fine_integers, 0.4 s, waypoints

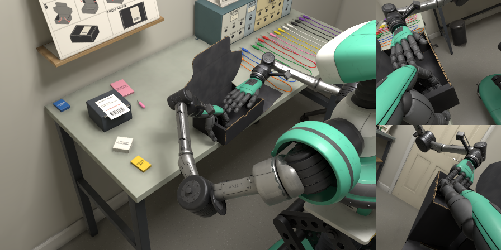R 467 -79 856, -21 46 -86, -5 88 48, 28, tips 51 105 74, 27 143 97, 5 154 102, -17 145 98, -40 123 85. L 445 83 882, -32 -5 -95, -6 100 -3, 38, tips 15 -20 124, 21 -74 125, 4 -73 125, -13 -74 122, -27 -76 109. Base. Camera -211 848 1862, 53 -50 -68, -69 -73 0
46651,-7934,85650,1418,-28569,-7194,2823,5147,10514,7382,2690,14306,9701,463,15370,10218,-1747,14455,9762,-3976,12278,8458,44456,8254,88156,737,-28179,575,3835,1461,-2007,12416,2096,-7362,12494,383,-7321,12547,-1262,-7444,12192,-2746,-7613,10925,0,0,0

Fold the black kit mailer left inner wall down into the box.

46547,-7859,85601,1404,-28349,-7482,2890,5188,10434,7421,2694,14299,9707,414,15331,10157,-1751,14454,9765,-3979,12310,8426,44683,8423,87750,652,-27676,408,3116,1470,-2554,12418,2094,-6847,12494,384,-7295,12445,-1263,-7184,12191,-2754,-6918,10926,25,-20,-8
